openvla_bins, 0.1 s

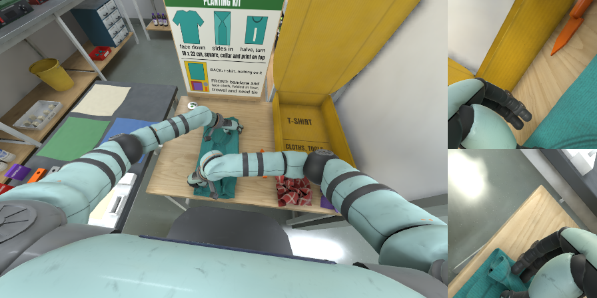R -93 148 617, 16 52 84, -97 -4 22, 20, tips 13 23 104, 18 55 105, 4 56 105. L 50 -79 739, 22 29 93, -97 14 19, 32, tips 13 -17 105, 18 -62 106, 3 -62 106. Base. Head 7 55. Camera 1415, -1 -51 -86

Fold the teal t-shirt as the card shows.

129 127 127 128 129 128 62 128 128 128 128 128 128 128 128 128 126 128 126 127 126 127 102 128 128 128 128 128 128 128 128 128 128 128 128 128 128
